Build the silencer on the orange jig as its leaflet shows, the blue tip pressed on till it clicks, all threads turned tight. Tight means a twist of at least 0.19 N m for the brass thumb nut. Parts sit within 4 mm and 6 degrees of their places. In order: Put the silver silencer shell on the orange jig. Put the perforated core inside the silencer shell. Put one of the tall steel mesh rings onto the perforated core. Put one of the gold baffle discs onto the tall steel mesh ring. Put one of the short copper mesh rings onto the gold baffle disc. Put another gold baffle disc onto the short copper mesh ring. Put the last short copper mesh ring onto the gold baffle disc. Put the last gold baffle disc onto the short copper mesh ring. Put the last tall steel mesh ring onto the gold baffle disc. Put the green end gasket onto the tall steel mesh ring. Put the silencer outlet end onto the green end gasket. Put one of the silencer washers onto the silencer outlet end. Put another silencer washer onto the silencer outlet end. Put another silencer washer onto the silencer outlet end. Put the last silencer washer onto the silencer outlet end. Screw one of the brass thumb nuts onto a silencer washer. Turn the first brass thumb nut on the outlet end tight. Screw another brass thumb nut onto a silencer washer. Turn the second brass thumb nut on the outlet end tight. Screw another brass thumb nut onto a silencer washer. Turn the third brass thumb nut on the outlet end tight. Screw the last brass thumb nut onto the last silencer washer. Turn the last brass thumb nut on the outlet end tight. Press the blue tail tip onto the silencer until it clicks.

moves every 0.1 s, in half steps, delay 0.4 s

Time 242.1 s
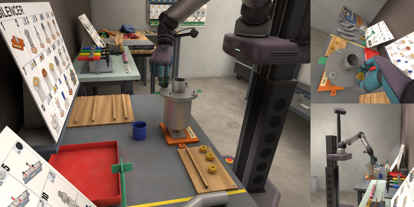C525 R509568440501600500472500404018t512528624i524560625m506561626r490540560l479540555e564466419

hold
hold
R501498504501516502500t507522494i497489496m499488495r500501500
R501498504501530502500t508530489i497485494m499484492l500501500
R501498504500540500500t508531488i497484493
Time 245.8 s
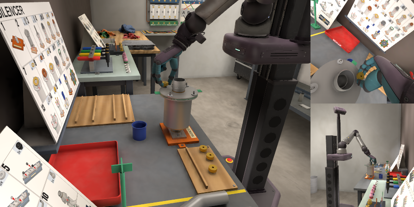C525 R509568441500600500404500472017t517528624i523560625m506560625r490543556l478542551e588458415

hold
Rt490509497i499489496m498490496
Rt490511495i498487495m498489495
Rm499489495
Rt491509496i499488495m501490495r500500501
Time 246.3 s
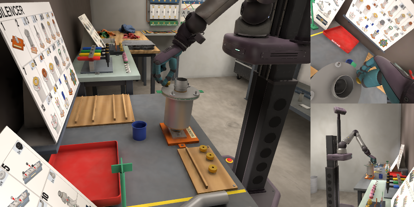C525 R508568440500600499403500474000t530551617i522552623m507551622r490543556l478542551e589457416

R506498507t490499502i501496498m502497498r500499504l500499501
R506494507t488488506i501504501m502506501r500498508l500499504
R506484507t487484507i501507501m501509502r500499506l501498504
R506476507m501509502r500499503l500499503
R505468509t487485505m501505501r500500502l500500502e511468522
R503470512t485485504m501501500r500500502l500500502
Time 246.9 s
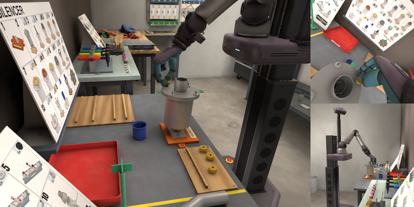C525 R508567440500600499403500474000t530550618i522552624m504550623r490542557l478542552e589457416

Rt485486503r500500502
Rt496497501l500500502
Rt501501500r500499501
Rt502503500
R502498501l501499501
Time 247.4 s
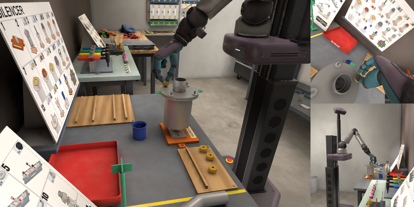C525 R509563441500600500403500475008t518536624i523559625m506560625r490541564l478540557e590452419

Rt501501500l501499501
hold
hold
R502498501
hold
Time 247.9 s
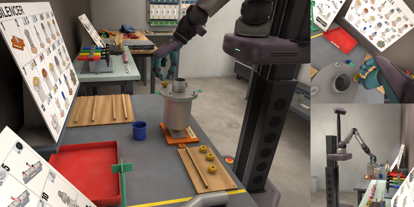C525 R509562441500600500403500475010t514534625i523559625m507559625r490540566l478540559e591451420

hold
Rt500491500i500509500m500509500
hold
hold
hold
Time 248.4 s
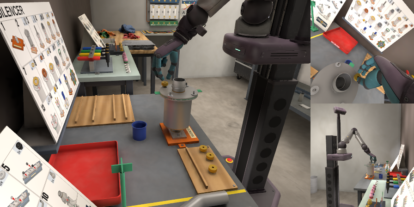C525 R509562441500600500403500475010t515534625i523559625m507559625r490540566l479539559e591451420

hold
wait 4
R502486501t500496500i500504500m500504500
R505470496
R519448480500498500500
R536438458e557420575
